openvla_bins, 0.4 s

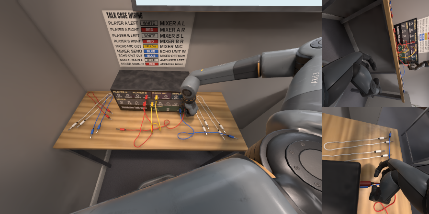R 148 17 669, -34 24 91, 74 66 10, 13, tips 17 26 108, 26 67 109, 6 44 75, -13 41 66. L -150 497 504, 86 -49 14, 33 34 -88, 12, tips 17 -26 108, 26 -66 109, 6 -44 75, -13 -40 66. Base. Head -16 52. Camera 1439, 0 -61 -79

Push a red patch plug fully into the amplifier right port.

138 133 87 128 128 128 34 128 129 127 128 128 128 128 128 128 128 128 128 128 128 128 128 128 128 33 128 128 128 128 128 128 128 128 128 128 128 128 128 128 128 128 128
